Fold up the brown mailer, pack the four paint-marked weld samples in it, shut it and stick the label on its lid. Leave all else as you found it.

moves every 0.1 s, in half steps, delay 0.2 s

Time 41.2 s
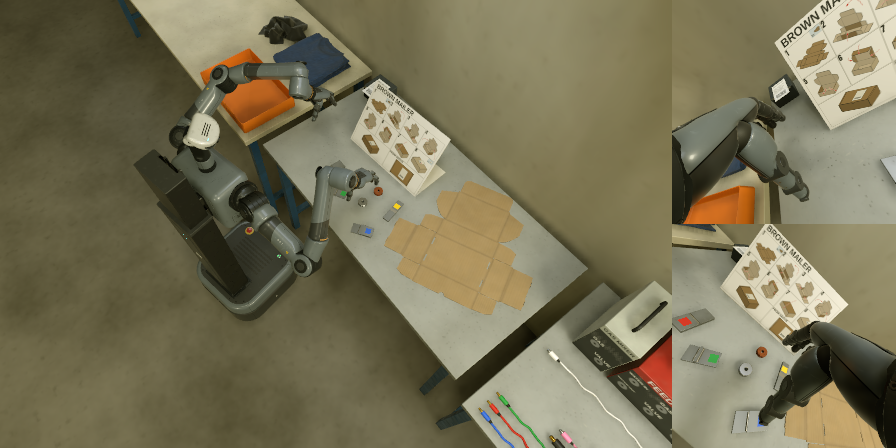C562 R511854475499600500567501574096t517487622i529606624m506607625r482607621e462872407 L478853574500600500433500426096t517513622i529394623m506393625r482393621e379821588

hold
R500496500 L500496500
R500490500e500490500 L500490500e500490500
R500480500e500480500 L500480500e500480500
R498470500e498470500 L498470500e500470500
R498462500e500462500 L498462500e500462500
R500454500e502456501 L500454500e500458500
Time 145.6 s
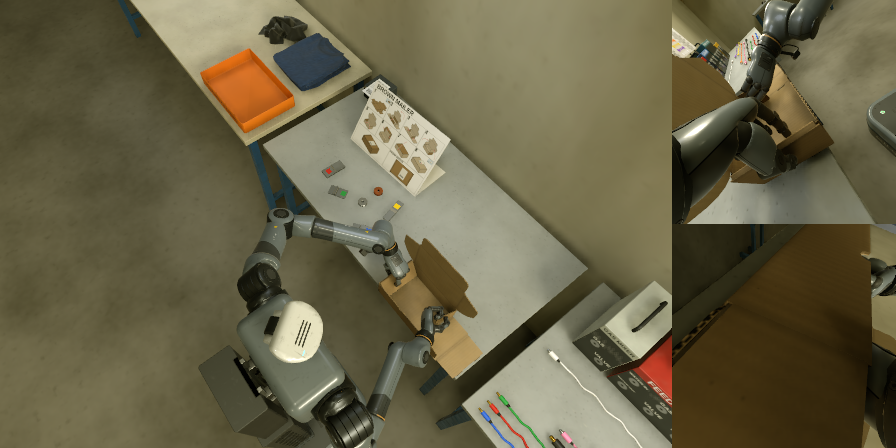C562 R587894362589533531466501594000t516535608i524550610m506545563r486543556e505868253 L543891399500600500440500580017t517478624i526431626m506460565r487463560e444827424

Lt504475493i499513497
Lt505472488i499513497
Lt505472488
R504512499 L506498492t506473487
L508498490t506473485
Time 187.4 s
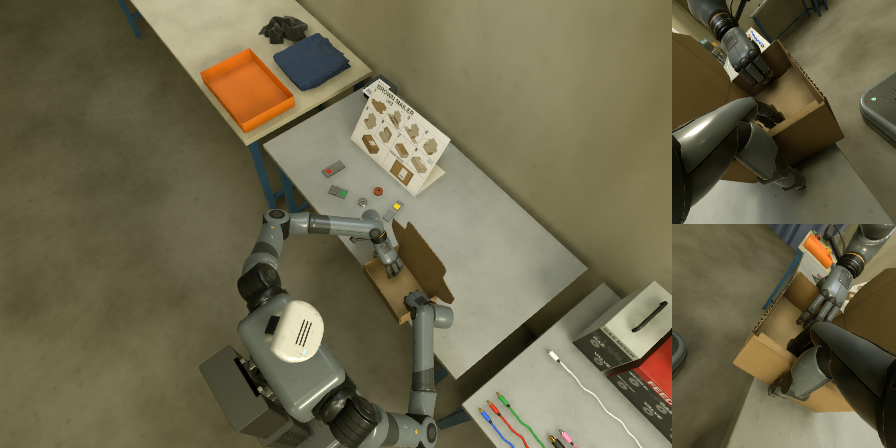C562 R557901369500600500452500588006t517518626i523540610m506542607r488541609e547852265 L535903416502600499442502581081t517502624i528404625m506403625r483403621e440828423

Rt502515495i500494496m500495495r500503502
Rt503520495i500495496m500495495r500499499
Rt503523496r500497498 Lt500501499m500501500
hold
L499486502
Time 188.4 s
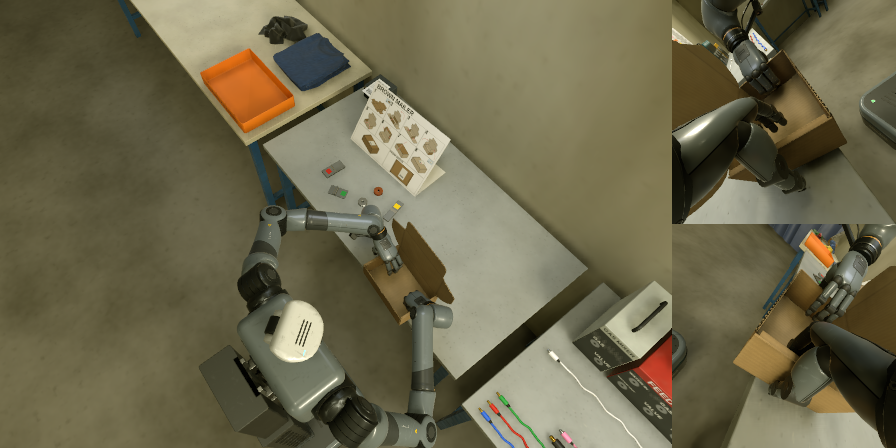C562 R557902370500600500452500588005t518519624i523539608m506542606r487545613e547852265 L534890417502600500442501581083t517504623i528404625m506404624r483403621e436821427

R505502505500498500500 L464426539499466502500t500499500
R511502520500496500500 L452442550498450500500
R518500533502494501500 L442456559498440500500
R519500539502494501500 L440460561498436500500
R522500540502494500500 L452468548498448500500
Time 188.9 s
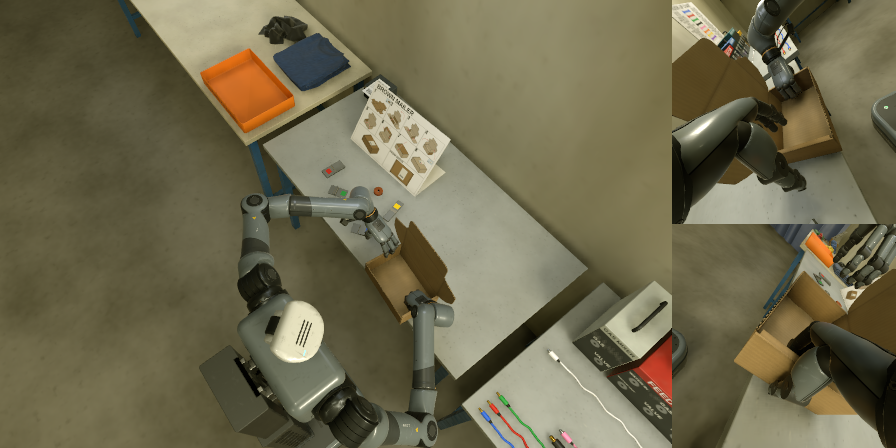C562 R559902372500600499451501587005t518519624i523540608m506541606r487545613e549851269 L525868427502600500420501560083t517503624i528404625m506403624r483403621e418806428

R519502539500494500500 L477484524498474500500
R521502536500494500500 L495496505
R521500538502494500500 Le502490501
R515500531502494500500
R508500515
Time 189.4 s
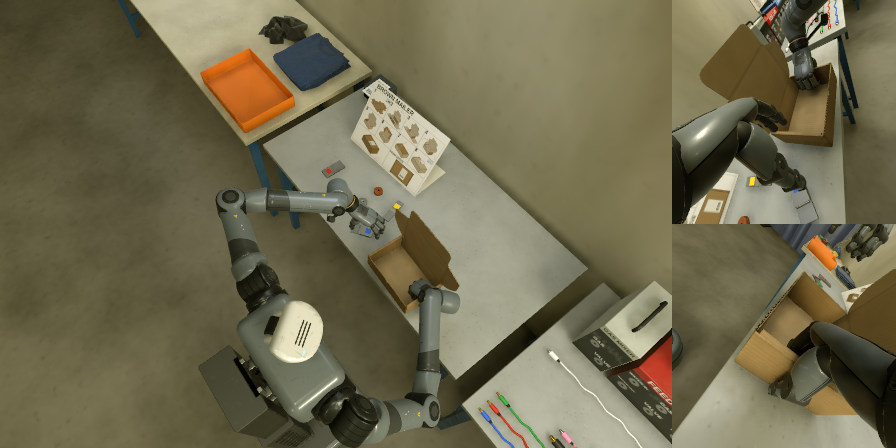C562 R564902382500600499446501584005t518519624i523540608m506541606r487545613e551847282 L517863435502600499406502534083t517503624i528404625m506403624r483403621e409797426

hold
hold
hold
hold
L500500500500498500500
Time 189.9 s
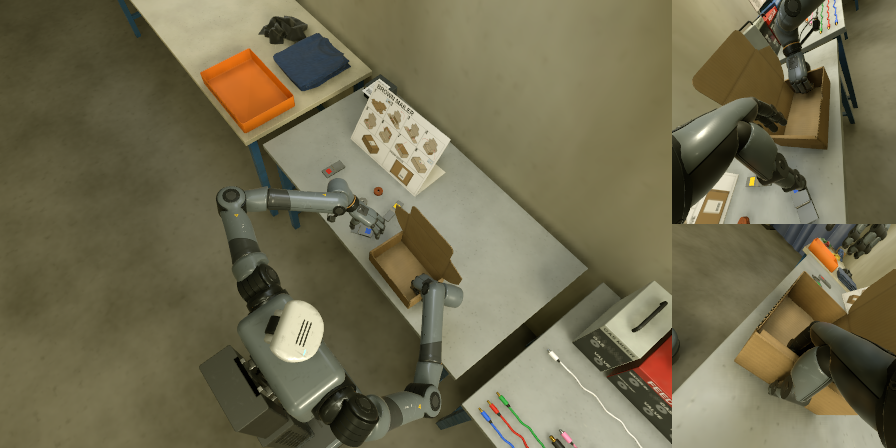C562 R566902385501600500444501583005t518519624i523540608m506541606r487545613e551846285 L517863435502600500406502534083t517503624i528404625m506403624r483403621e409796426

L498500500
L496500501
hold
hold
hold
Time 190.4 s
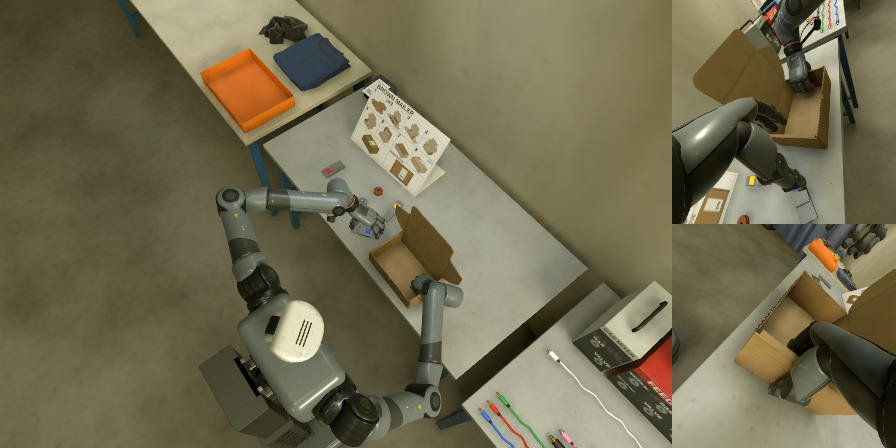C562 R566902385501600500444501583005t518519624i523540608m506541606r487545613e551846285 L516863435502600500406502533083t517503624i528404625m506403624r483403621e409796426

Rt498494500i501508506m500509508r499511506
Rt497491499i501510507
Ri501510507m500510508r499512506
Ri501511506m500511507r499510503
Rt501504500i501512505m500511506r499510502
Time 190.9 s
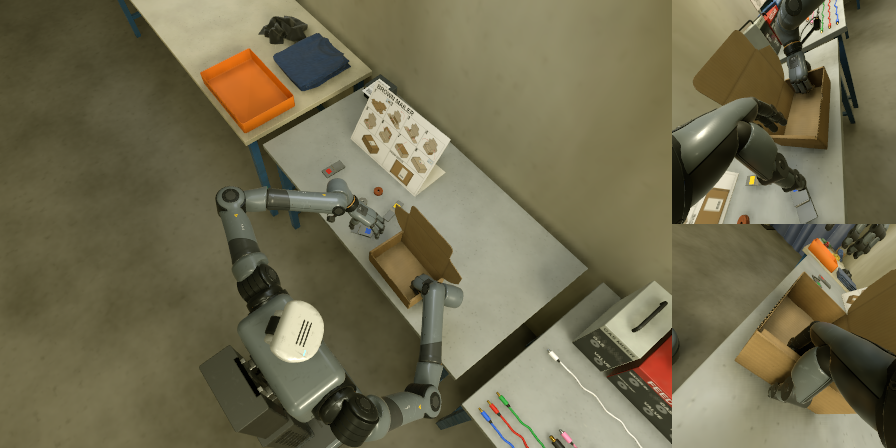C562 R566902385500600500444500583020t516512623i524549615m506550614r487556619e551846285 L516863435502600500406502533083t517503624i528404625m506403624r483403621e409796426

Rt502508501i501512505m500512506r499509501
R500500500t502509501m500510505
Ri500505503m500507504
Rt500504500i500503502m500504503
Rt501505500i500503502
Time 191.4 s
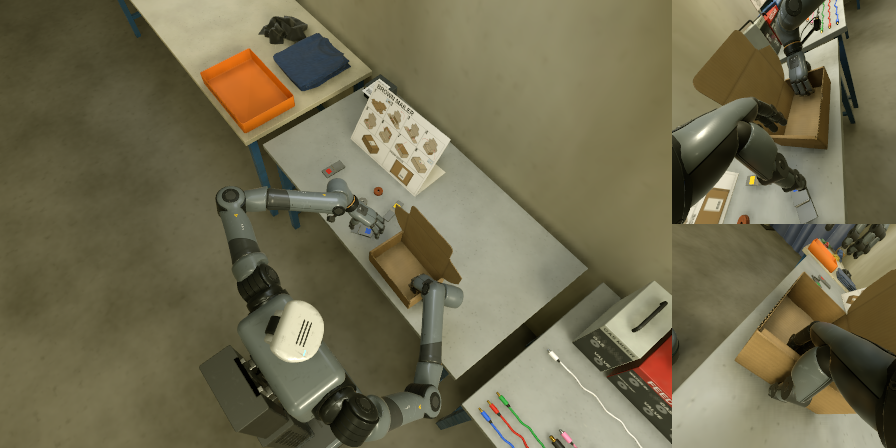C562 R566902385500600500444500583029t517519624i525563622m506566623r486568621e551846285 L516863435502600500406502533083t517503624i528404625m506403624r483403621e409796426

Rt501506499i500503502m500501501
Rt501506499
Rt500504499
Rt499500500
Rt499498501i500503500m500503500r500503500
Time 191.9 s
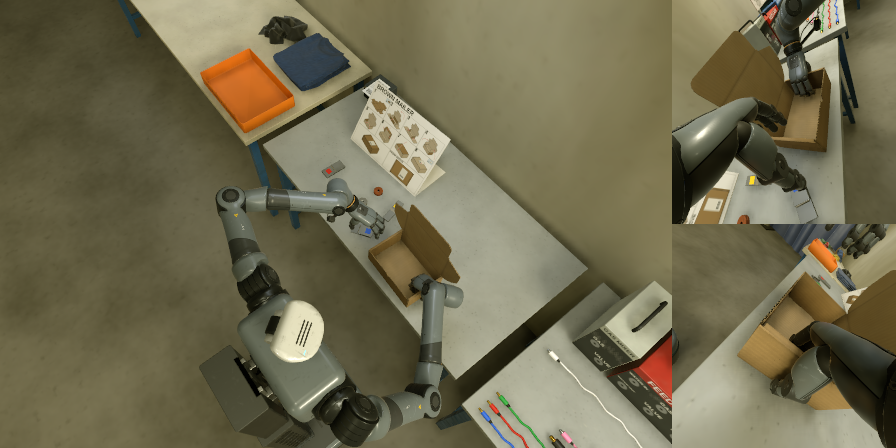C562 R566902385500600500444500583026t518525623i525568625m506568625r486568621e551846285 L516863435502600500406502533083t517503624i528404625m506403624r483403621e409796426

R500496500t499491501i501509500m500508500r499508500
R500490500t499487500i501514500m500513500r499512500
R500464500t500485500i501515500m500515500r499515500
R500432500
R501416494500504500500
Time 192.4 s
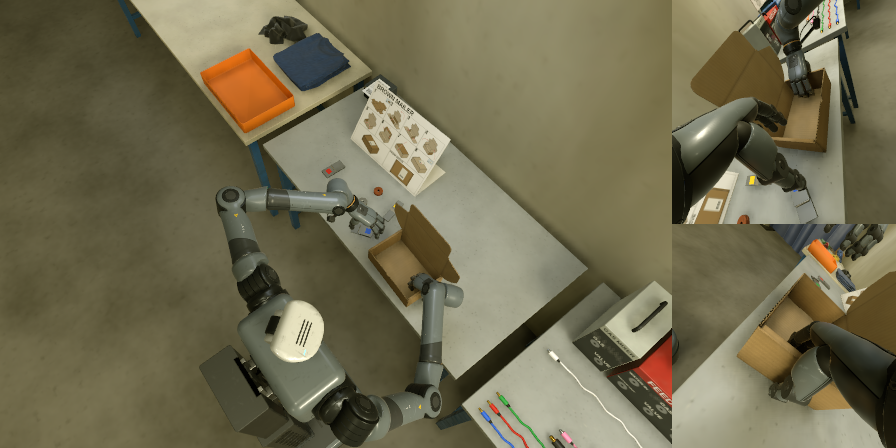C562 R566899386500600500444500583051t517513624i527581625m506581625r484580621e552845284 L516863435502600500406502533083t517503624i528404625m506403624r483403621e409796426

R497416488500508502500
R496424472500520502500
R494430456500532500500
R494438438500542500500
R490446422500552502500
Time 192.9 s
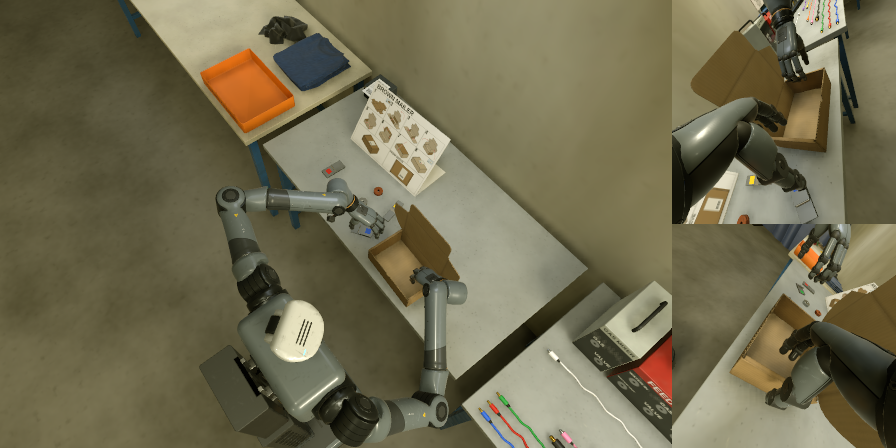C562 R565877380501600501457500590062t517508624i527586625m506586625r484586621e555844275 L516863435502600499406502533083t517503624i528404625m506403624r483403621e409796426

R488450414500560502500
R486452415500560500500
R491468443498540500500
R497488478
hold
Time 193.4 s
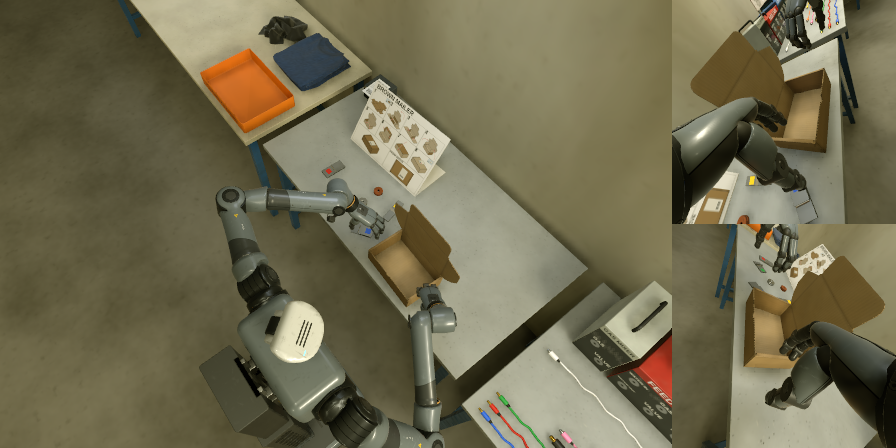C562 R562864360501600501503499600062t517507624i527586625m506586625r484586621e549848253 L516863435502600500406502533083t517503624i528404625m506403624r483403621e409796426

hold
R500502500500500500500
hold
hold
Lt500502500i500498500m500511499r500505500
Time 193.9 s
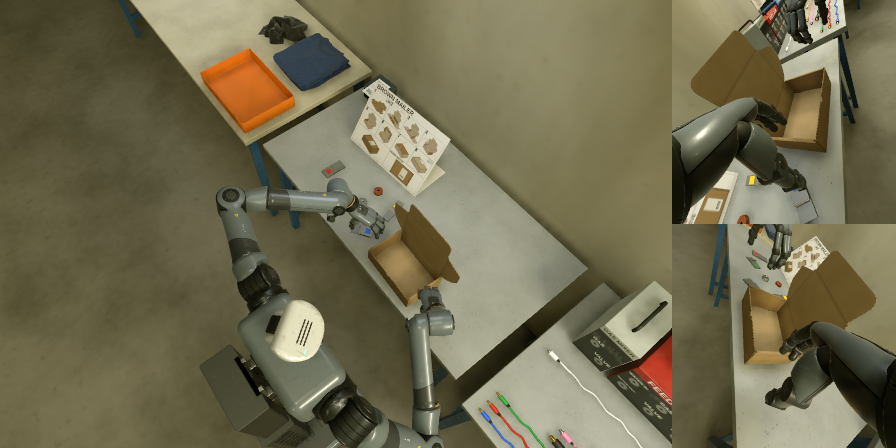C562 R562865360500600500504500600062t517507624i527586625m506586625r484586621e549848253 L516863435502600500406502533083t517503624i528404625m506403624r483403621e409796426

Lt500505500i501495500m500532489r502525495
Lt500508499i501493499m500548467r504548476
Lt500507498i501494499m500538458r503549453
Lm500520464r502528455
Lt500503499r500509471
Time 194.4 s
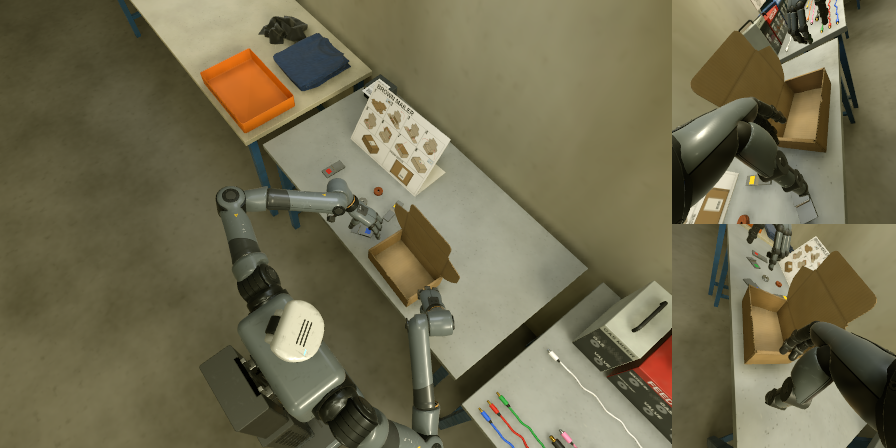C562 R562865360500600500504500600062t517507624i527586625m506586625r484586621e549848253 L516863435502600500406502533070t517510623i529397624m506451594r487452597e409796426

Lm500502493
Lr500500496
Lm500500499
hold
L501506504500490500500t500495501i499509501
L500520516500464502500t500490502i498514501
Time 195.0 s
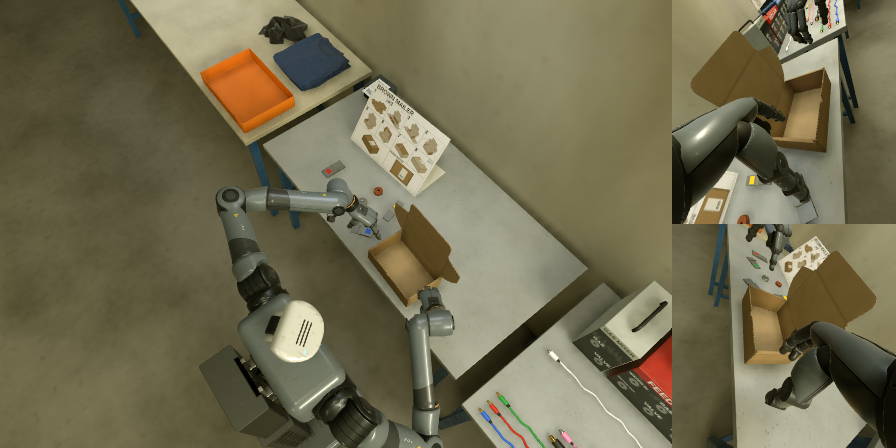C562 R562865360500600500504500600062t517507624i527586625m506586625r484586621e549848253 L516863435502600500406502533071t517513622i529395624m506456575r487460567e409796426

L498534527500444502500t500486502i499514499
L500538529500436500500t500488501i499512492
L500536527500434498500i499507493
L502536528500434498500i500504493
L502538528500434498500t500498496i500503495
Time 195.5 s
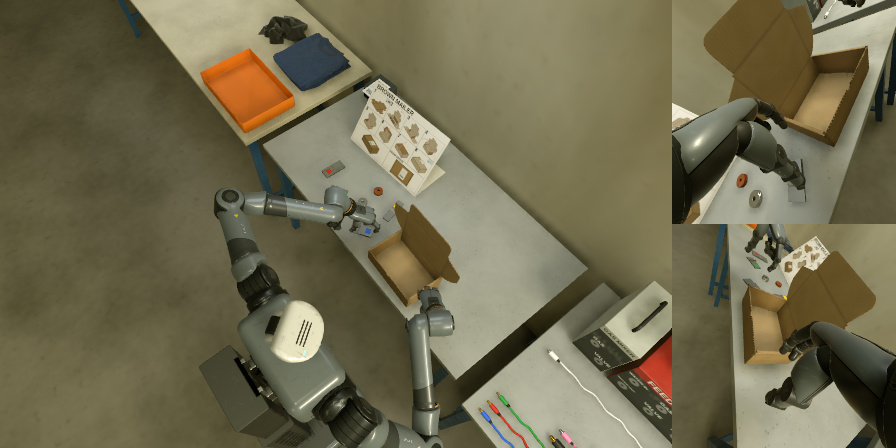C562 R562865360500600500504500600062t517507624i527586625m506586625r484586621e549848253 L516871441501600500401501486044t517497625i527416619m506456575r487459567e407798425

L501538531500434498500t500494491
L499538531502432500500t500495493i500501498
L501538531502432500500t500497493
L501538531500432500500t500498498i500501500
L501538531500434500500t500495501i499505499m500500498r500500498
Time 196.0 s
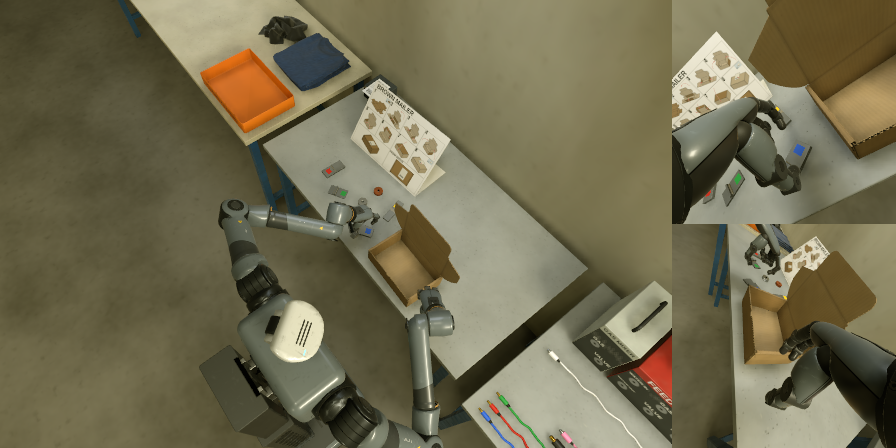C562 R562865360500600500504500600062t517507624i527586625m506586625r484586621e549848253 L516881449502600499427501431037t517491616i527419614m506456575r487459567e409815423

L500538529500434502500t500498497i500499500m500500499r500500499
L500538529500434502500i500498500
L502532524500444500500m500500501r500500501
L501518512502468500500t500501499
L501504504502490501500
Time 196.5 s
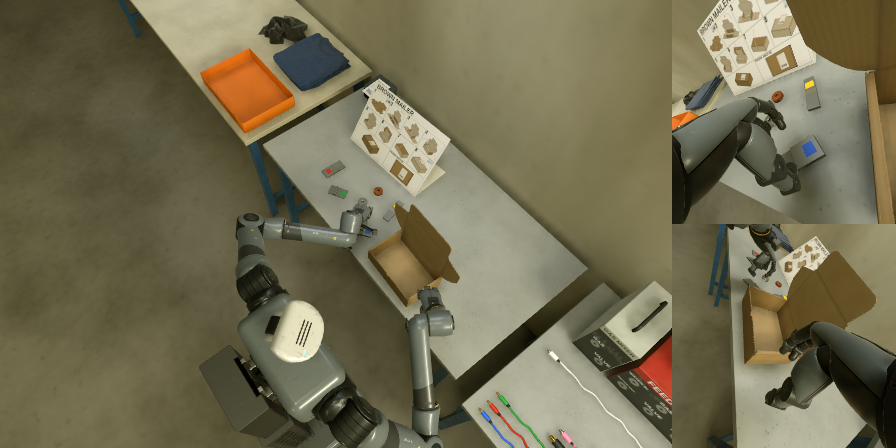C562 R562865360500600500504500600062t517507624i527586625m506586625r484586621e549848253 L516891457502600499477500403034t517488612i527419613m506456574r487459566e420831420

hold
hold
L495530503500498502500
L493558506499496502500
L495560505499496502500
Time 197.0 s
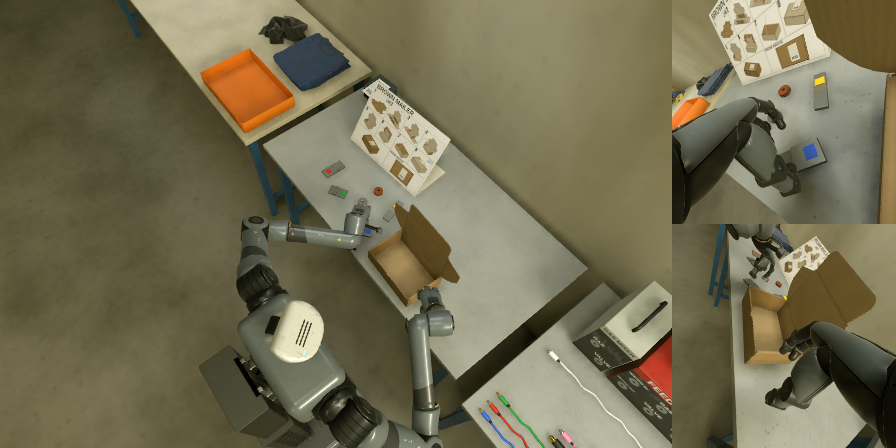C562 R562865360500600500504500600062t517507624i527586625m506586625r484586621e549848253 L516894458501600500482500402035t517489612i527418613m506456575r487459567e421833419

L499546502
L500536500
L500532498
L500520500
hold
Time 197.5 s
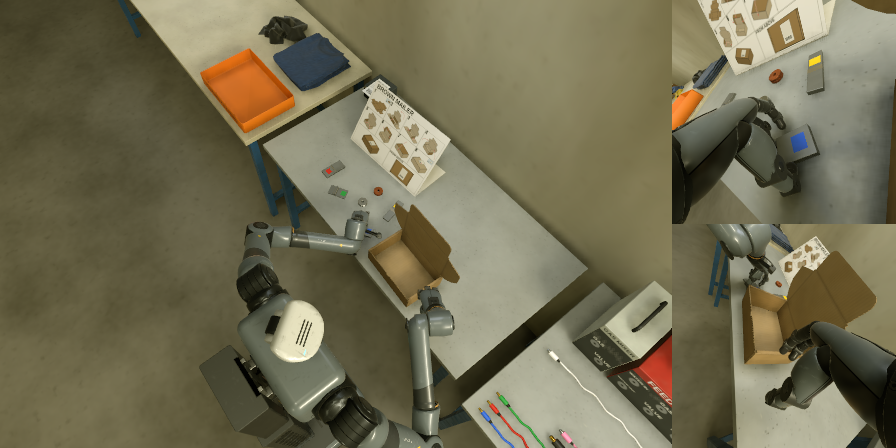C562 R562865360500600500504500600062t517507624i527586625m506586625r484586621e549848253 L515906458500600500484500401035t517489612i527419613m506456575r487459567e424838417

Li500500501
hold
Li500503496
L498510500i499505496
hold
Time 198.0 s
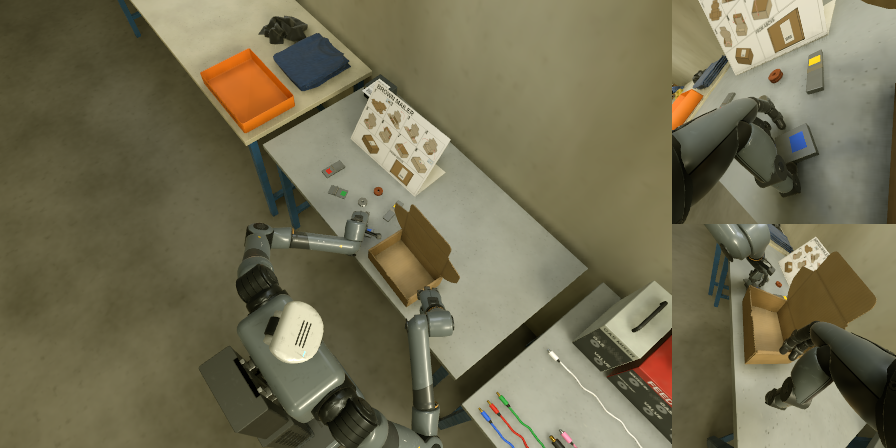C562 R562865359500600500504500600062t517507624i527586625m506586625r484586621e549848253 L515906458501600500484500401034t517489612i527419612m506456575r487459567e424838417

L498510500i499505499
Li499505500
L498512500i499505500
Lt500500501i499505500
Li499505500
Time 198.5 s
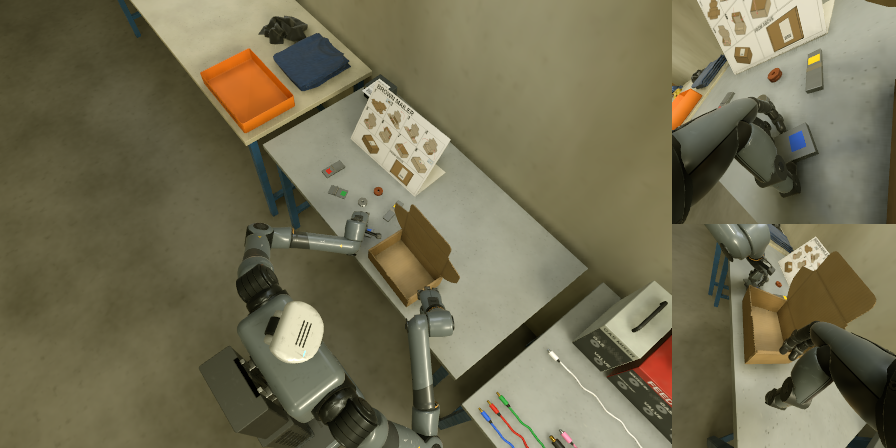C562 R562864359500600500504500600062t517507624i527586625m506586625r484586621e549848253 L515906458500600499484499401030t517489611i526428609m506456575r487459567e424838417

Lt500500501i499505500
Lt500497499i500501499
L498510500t501492499i500505498m500500498r500500498e502496501
L498506500t501488498i499508496m500500497r500500497
L499498502t501488499i499510496
L499490502t501488498i499510496m500500497r500500497
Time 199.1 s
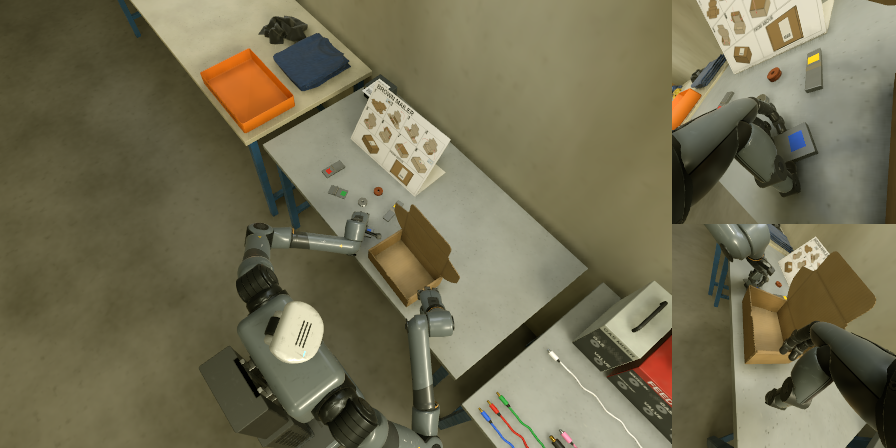C562 R562864359500600500504500600062t517507624i527586625m506586625r484586621e549848253 L515906458500600499484499401026t517487610i526431609m506456574r487459566e424837417

L500480502m500500497r500500497
L500466500m500500497r500500497
L500458498i499511495m500500497r500500497
L500448498
L500442500m500500497r500499497
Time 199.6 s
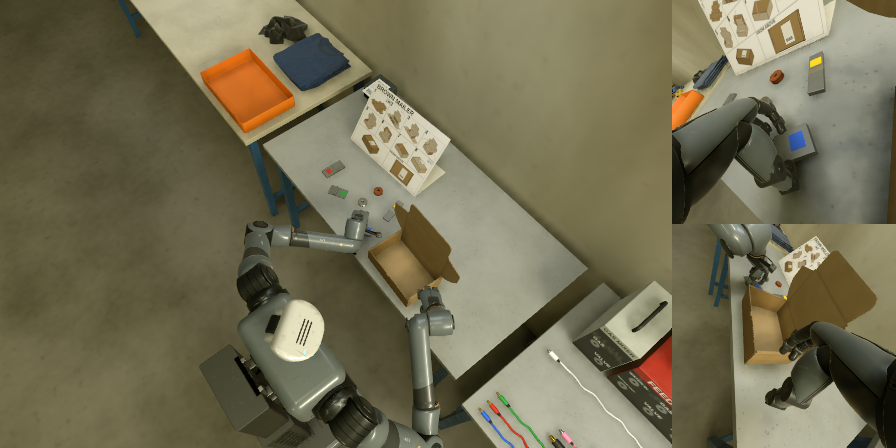C562 R562865360500600500504500600062t517507624i527586625m506586625r484586621e549848253 L515902459500600500484500401025t516485610i526431609m506456569r487459561e423836418

L499460502
L500486500m500500497r500499498
hold
Lm500499498r500499499
L500490498
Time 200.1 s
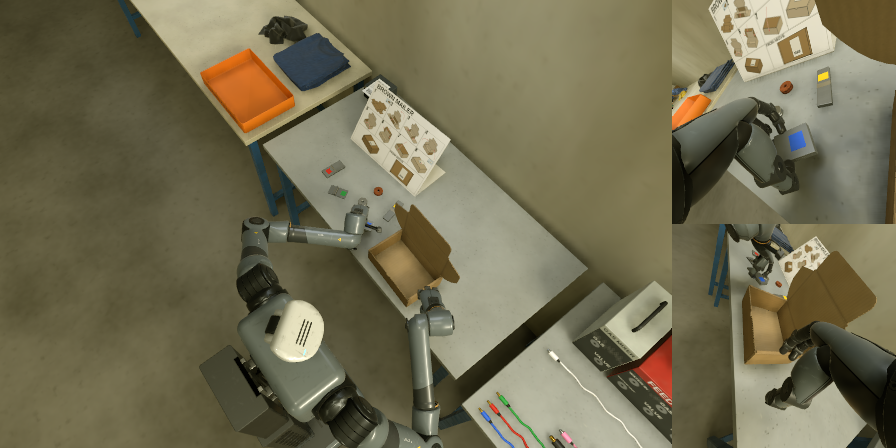C562 R562865360500600500504500600062t517507624i527586625m506586625r484586621e549848253 L515893458500600500484500401025t516485610i526431609m506456565r487458558e421833419

L498446499e494478512
L500406498500502500500e490462519
L506406492500512500500e490460519
L516432480500528500500
L526466469500546500500
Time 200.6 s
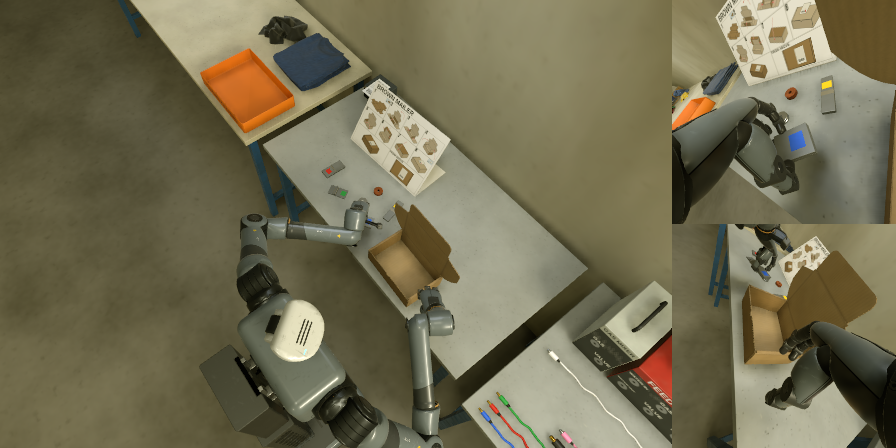C562 R562865360500600500504500600062t517507624i527586625m506586625r484586621e549848253 L515881458500600500483500402025t516485610i526431609m506455564r486457557e419827422

L535490463502558500500
L536504459500562500500
L537506456500564498500
L537504456500564498500e497482507
L537504456500564498500e504480509
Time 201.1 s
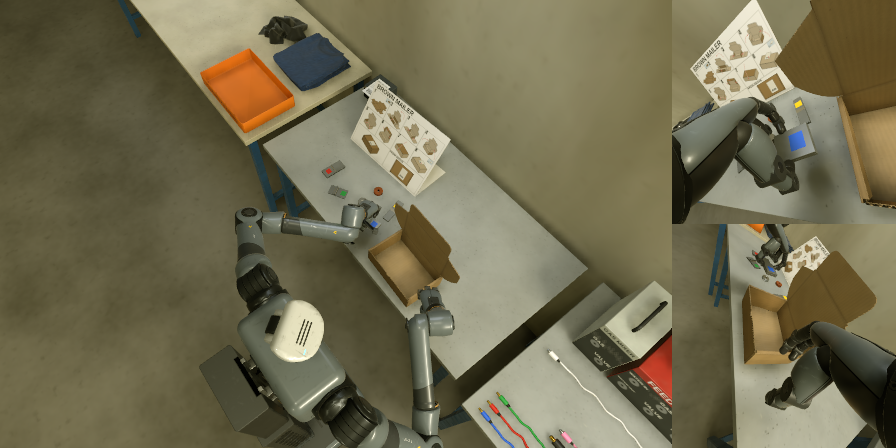C562 R562865360500600500504500600062t517507624i527586625m506586625r484586621e549848253 L523875449499600500439500420025t516485610i526431609m506455564r486457557e417823423

L538504458500564498500e511482510
L538506458500564498500
L538504458500564498500
L537504456500564498500
L537504456500564498500
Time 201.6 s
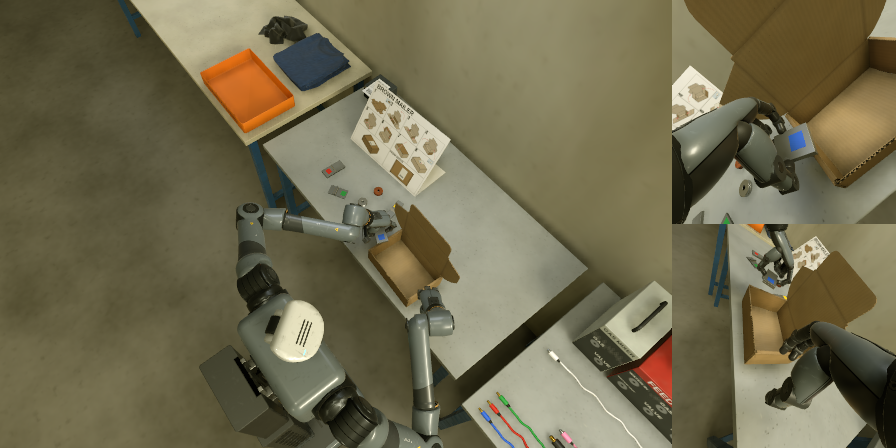C562 R562865360500600500504500600062t517507624i527586625m506586625r484586621e549848253 L533877438500600501405500469025t516485610i526431609m506455564r486457557e421819426

L537504456500566498500
L540504458500564498500
L540504458500564500500
L537504456500564500500
L534502459500560498500
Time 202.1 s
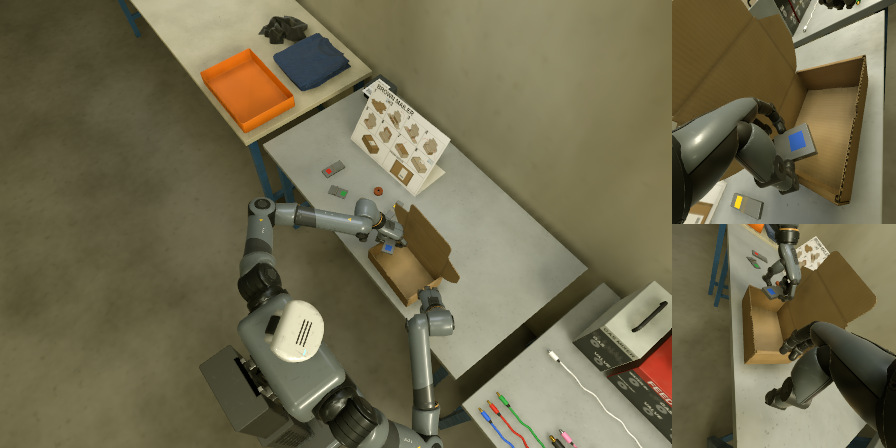C562 R562865360500600500504500600062t517507624i527586625m506586625r484586621e549848253 L544879426501600500404501528025t516485610i526431609m506455564r486457557e434818428

L521500475500538498500
hold
hold
hold
L500498500
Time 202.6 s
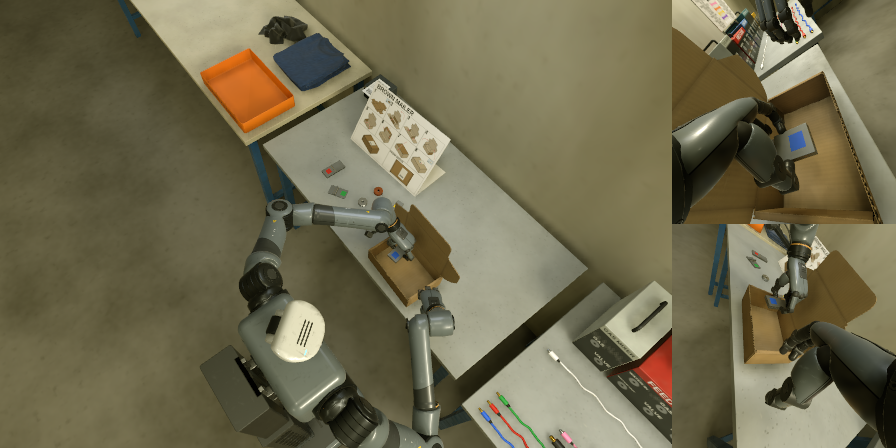C562 R562865360500600500504500600062t517507624i527586625m506586625r484586621e549848253 L550880420502600500420502559025t516485610i526431609m506455564r486457557e443819427

L500504500500500502500
L499536496501500504500
L497568495501500504500
L497580495t503490498
L500570500
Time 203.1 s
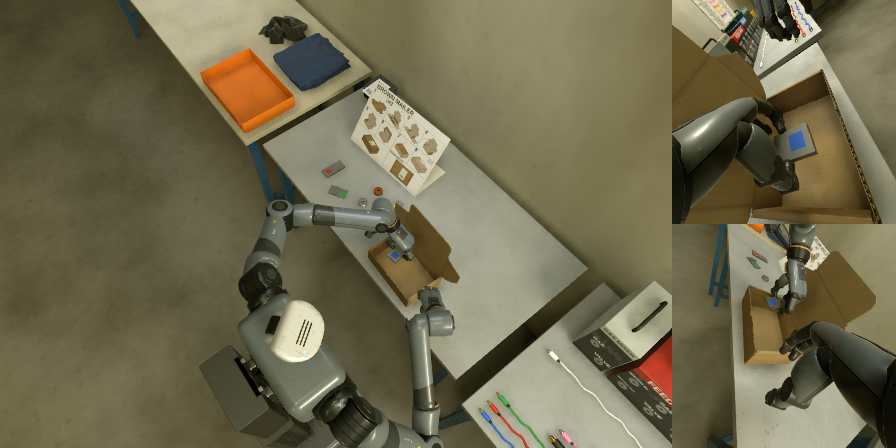C562 R562865360500600500504500600062t517507624i527586625m506586625r484586621e549848253 L549886419500600500419500559025t516485610i526431609m506455564r486457557e445823426

L500560500
L500550498
L500538498
L500528500
L500514500
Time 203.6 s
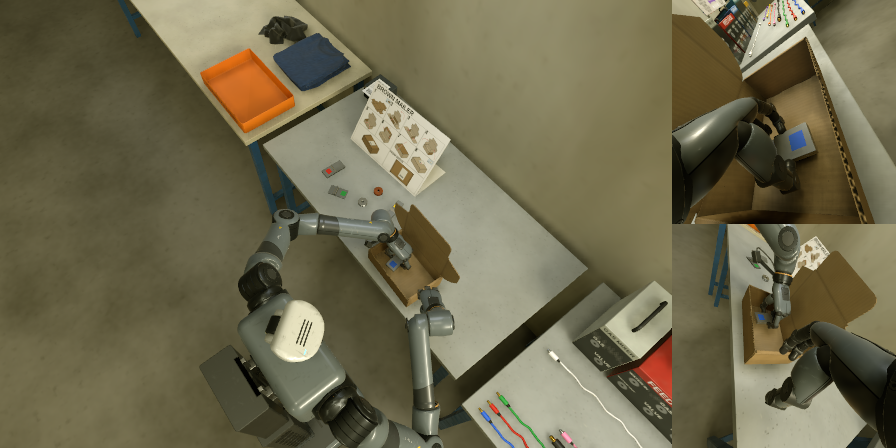C562 R562865360500600500504500600062t517507624i527586625m506586625r484586621e549848253 L549903419500600500419500559026t518485611i526431609m506455564r486457557e448830422

hold
L498502500500500502500
hold
hold
Lt500492499i499508497
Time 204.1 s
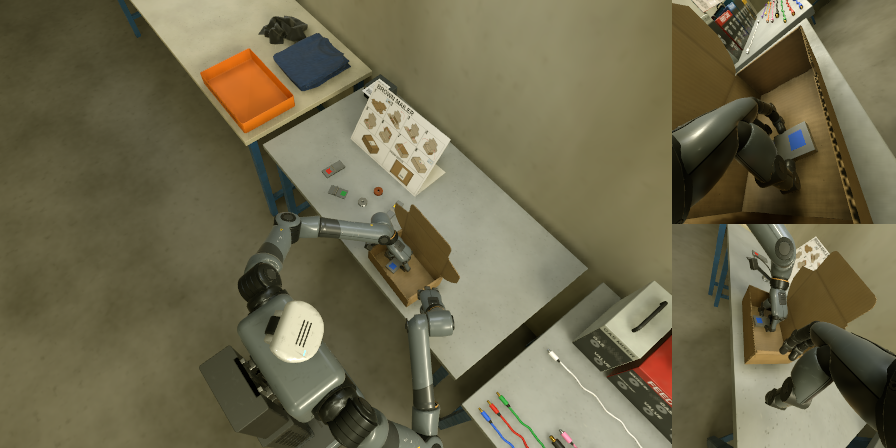C562 R562865360500600500504500600062t517507624i527586625m506586625r484586621e549848253 L549906419499600500419499559026t518485610i526431609m506455564r486457557e449830421

L498500500t500497500i500503499
L498498500t500501501i500499500
L500494500t500501502i500499500e499490504
L500484500t500502504i500499500
L500468500t500502504i500498500
L500430500t500503505i500497499
L498396499t500503502i501492502m500501505r500501504
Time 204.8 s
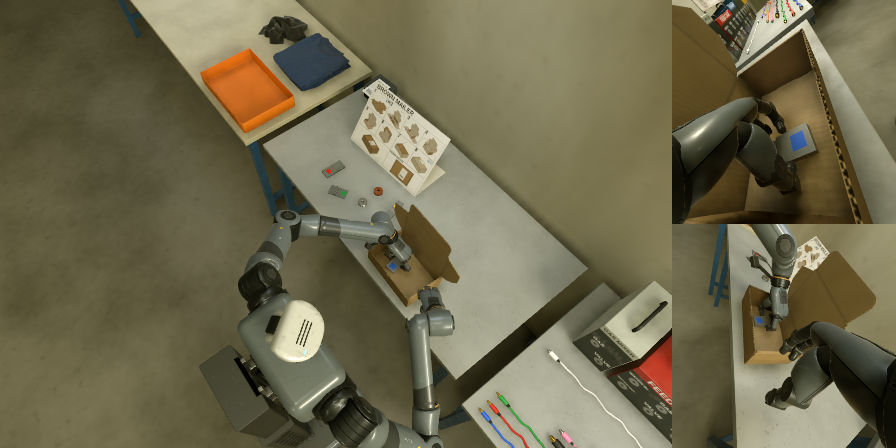C562 R562865360500600500504500600062t517507624i527586625m506586625r484586621e549848253 L549902419499600500419499559029t517488614i526428609m506455564r486457557e448828423

L498380500t500501499m500500506r500502506
L498386500t500499496m500500506r500502507
L500430500t500498495i500498501m500500506r500501505
L500476500m500501505r500500504
Lt500499497
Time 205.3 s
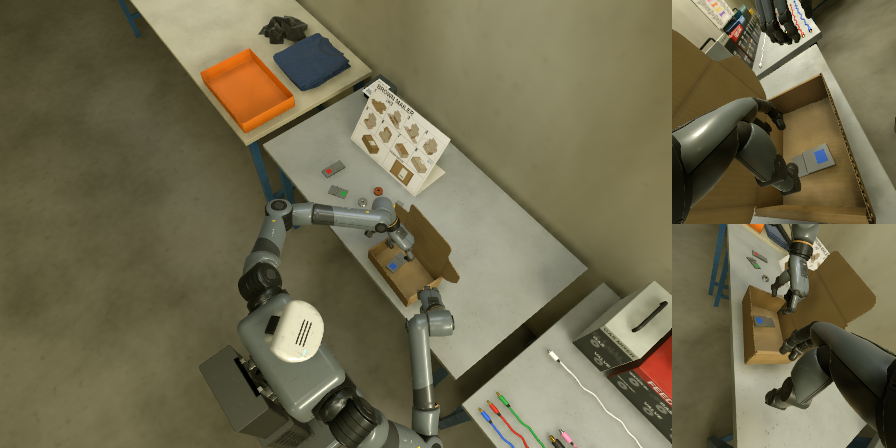C562 R562865360500600500504500600062t517507624i527586625m506586625r484586621e549848253 L549876419500600501419499559034t517489613i527421611m506456571r487460564e443818428

Lm500500502
R501492496 L498500500500496500500
R514452480 L486498509500472500500e471486507
R526410463 L474496520500446500500
R532388452 L467494526500436500500
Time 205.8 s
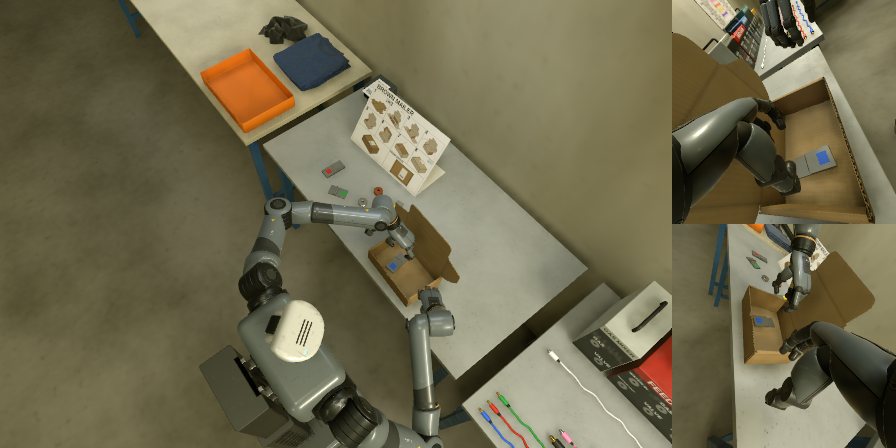C562 R563861358500600500504500600062t517507624i527586625m506586625r484586621e550847253 L548876420499600500415499552033t517487610i527420612m506456575r487459566e441817428

R532386452 L467494524500434498500
R534384451 L469496526500432498500
R534386453e533460509 L469496526498432500500
R534386453499500502500 L469494526498434500500
R533394455e535444502 L469494526500434500500
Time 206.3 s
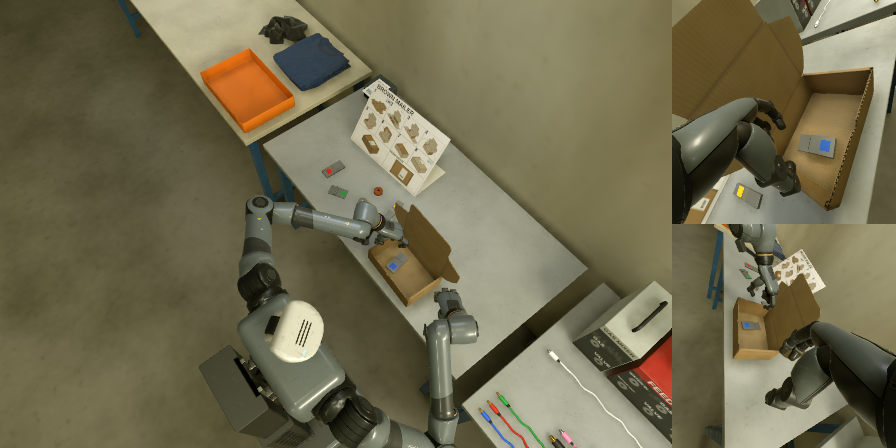C562 R572831345501600501503499600062t517507624i527586625m506586625r484586621e559836251 L539874427499600499400499493033t517487610i527420612m506456575r487459566e426815428

R518434471e523456493 L469496526500434500500
R507474488 L469496526500432500500
L469496526500432500500
L473496525500436500500
L483498516500460502500
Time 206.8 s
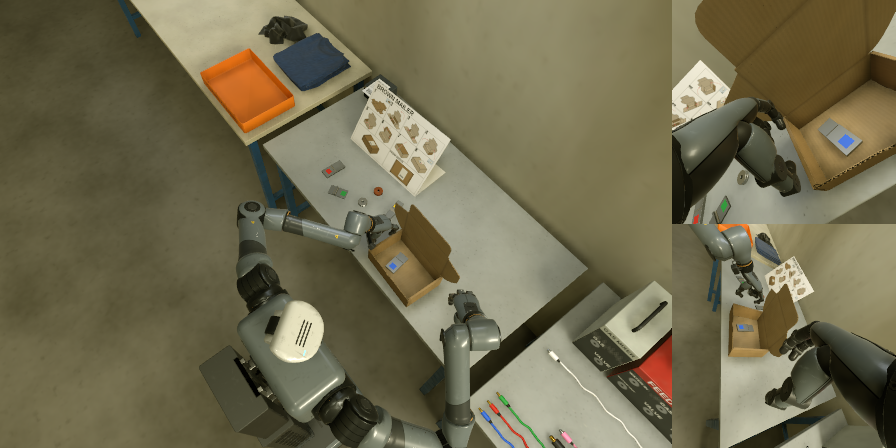C562 R577816339500600500503500600062t517507624i527586625m506586625r484586621e564828251 L530873434501600499423500436033t517487610i527420612m506456575r487459566e420819425

L495500503500486502500
hold
L500500500
hold
B500500506
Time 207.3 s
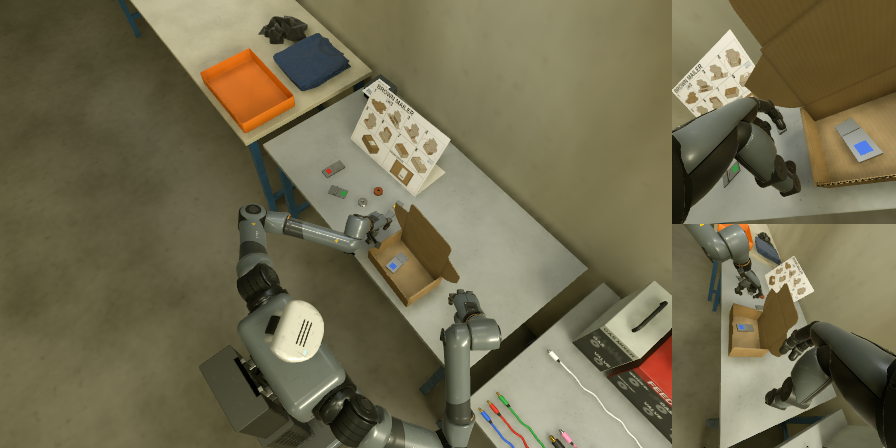C562 R577816339500600500503500600062t517507624i527586625m506586625r484586621e564828251 L528872436501600499436500423033t517487610i527420612m506456575r487459566e421821425

B500500516
B499500530
R497500503 L497500503 B499500541
R495498505 B499500551
L496500501 B498500559
L498500500 B498500566
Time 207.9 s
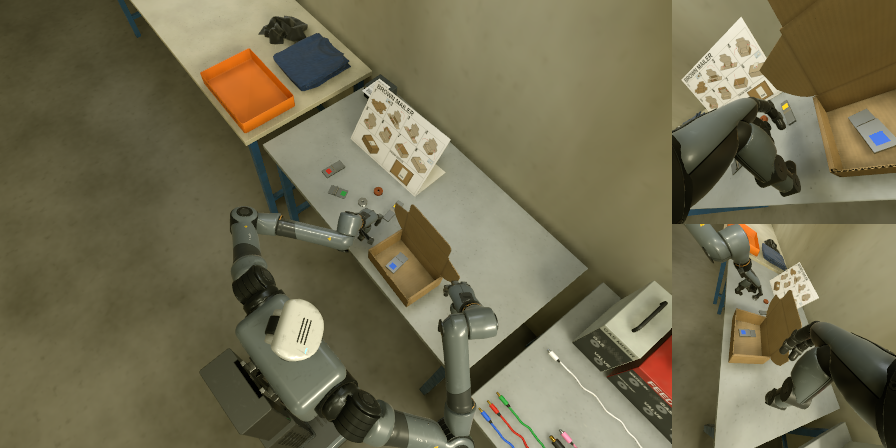C562 R572816351500600500494500600062t517507624i527586625m506586625r484586621e569828264 L515872443500600499443500418033t517487610i527420612m506456575r487459566e406821420

B498500571
B498500576
L498500500 B498500578
R498500500 B498500579
B498500578
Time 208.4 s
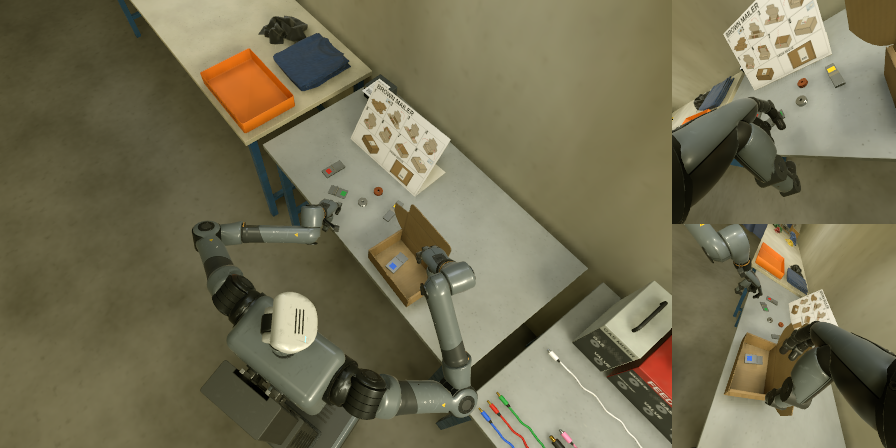C562 R555816380500600500468500595062t517507624i527586625m506586625r484586621e573828296 L475872453501600499466500406033t517487610i527420612m506456575r487459566e375821403

B498500576
B498500571
B498500564
B498500555
L502500500 B499500546
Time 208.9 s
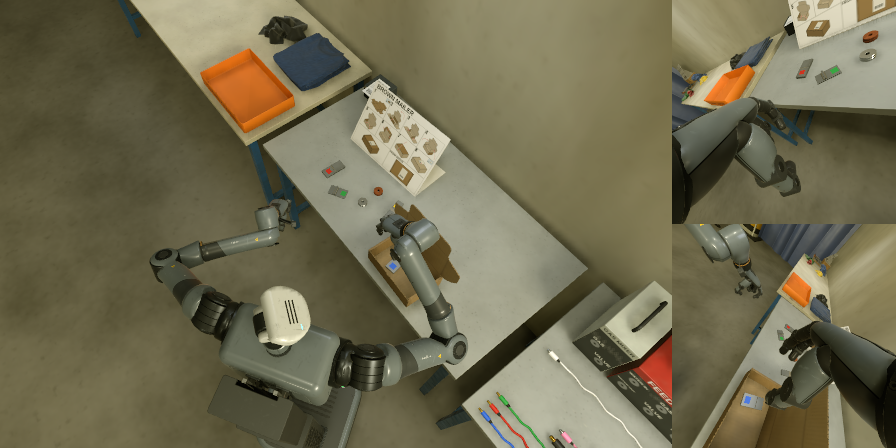C562 R528816404500600500443500582062t517507624i527586625m506586625r484586621e570828329 L431872453501600499494500400033t517487610i527420612m506456575r487459566e350821377

R504500499 B499500536
R504500499 L504500499 B499500524
B500500513
R503500497 L504498499 B504500502
B515500494
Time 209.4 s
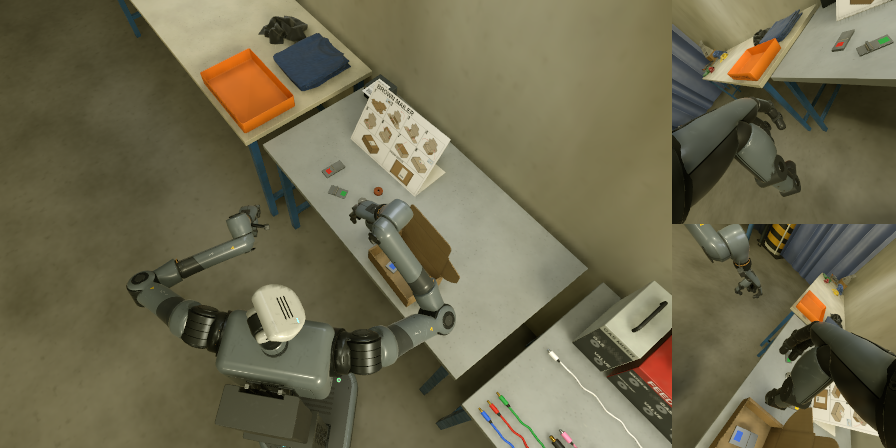C562 R512816414500600500432500574062t517507624i527586625m506586625r484586621e565828342 L410873448501600500508500400033t517487610i527420612m506456575r487459566e341821364

B531500486
B544499481
B552499478
L504504507 B555499479
R502500500 B550499482
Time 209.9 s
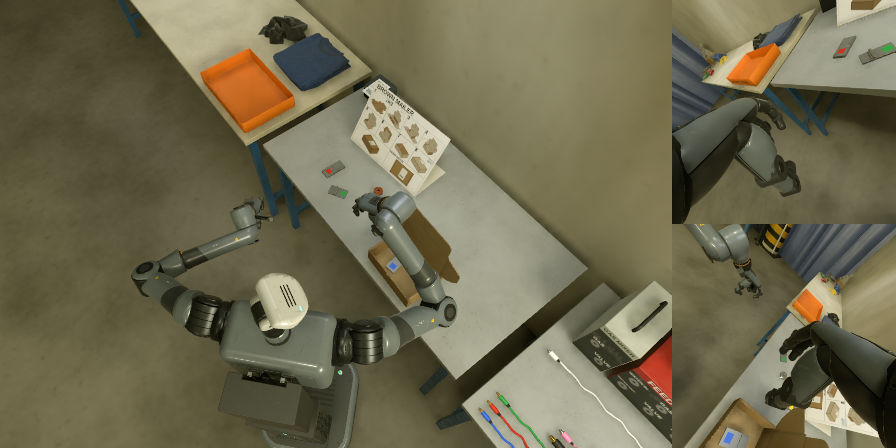C562 R519816425500600500435500576062t517507624i527586625m506586625r484586621e571828353 L418872464501600500504500400033t517487610i527420612m506456575r487459566e348821387

B539499484
L496496493 B525500490
hold
B502500501
hold
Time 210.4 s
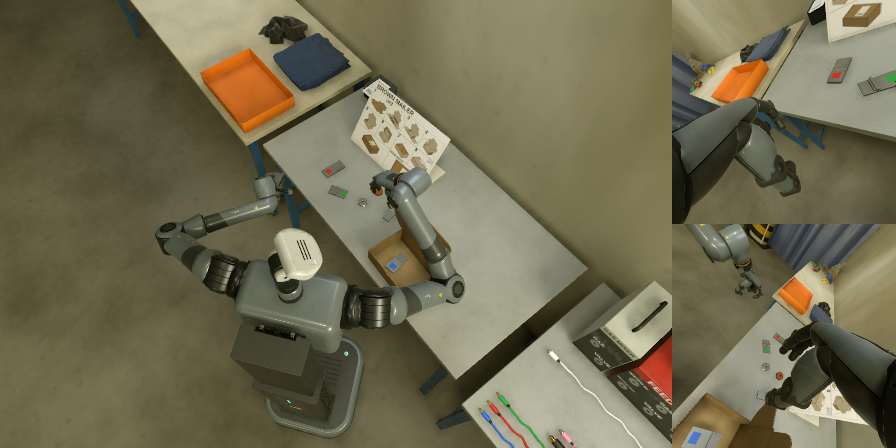C562 R531817443500600499440500580062t517507624i527586625m506586625r484586621e576828365 L432873487501600499498499400033t517487610i527420612m506456575r487459566e356821410

B502500500
B504500499
B505500498
B506500497
B507500497
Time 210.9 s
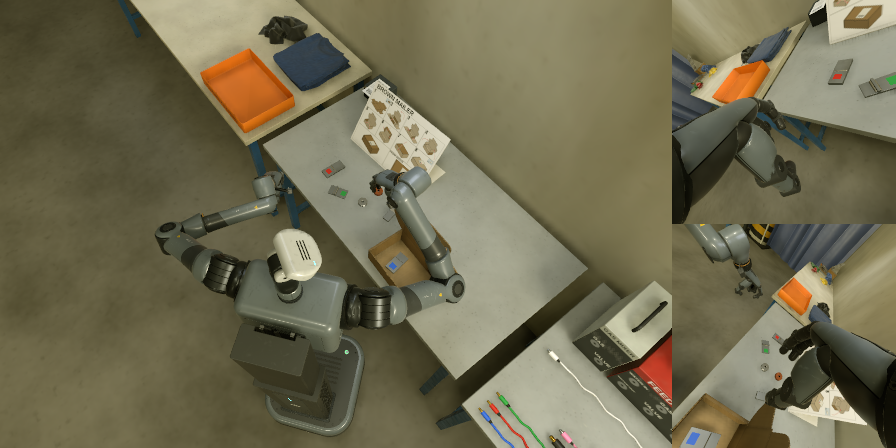C562 R531816443500600500440500580062t517507624i527586625m506586625r484586621e577828366 L432872487501600500498500400033t517487610i527420612m506456575r487459566e356821411

B507500496
B508500496
B509500496
B509500496
B509500496
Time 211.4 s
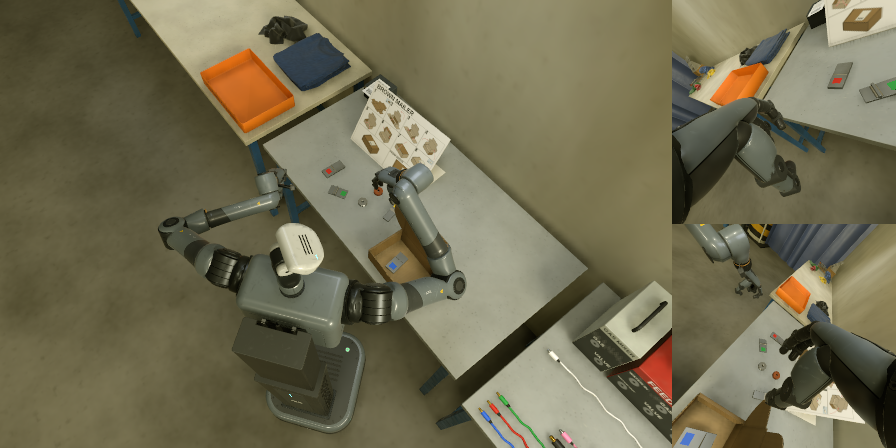C562 R533816446500600500440500580062t517507624i527586625m506586625r484586621e578828369 L435872491501600500497500400033t517487610i527420612m506456575r487459566e358821416

B510500496
B511500496
B511500496
B511500496
B511500496
